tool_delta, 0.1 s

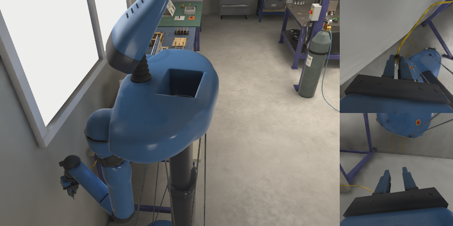R -354 1148 1029, -16 99 -3, 16 0 -99, 34. L -536 1105 897, -26 96 7, 80 18 57, 15. Base. Camera 1269, -2 58 81, 100 4 0

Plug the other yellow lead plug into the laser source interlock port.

R500500500 L505506499499501503485 B504497514
